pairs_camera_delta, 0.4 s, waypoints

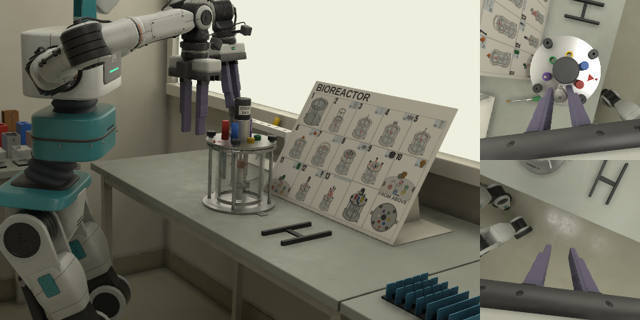R -111 -75 1642, -4 97 24, 75 19 -64, 36. L -19 -163 1979, 13 98 13, -55 18 -82, 26. Base. Camera 607, 4 -97 -24

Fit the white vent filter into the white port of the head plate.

R: position x=+0 y=+0 z=+0 rotation rx=+0.3 ry=-0.3 rz=-0.2 | L: position x=+1 y=+7 z=+1 rotation rx=+0.0 ry=+0.4 rz=+0.0 grip=-26 | base forward=+0 left=+0 turn_left=+0.0
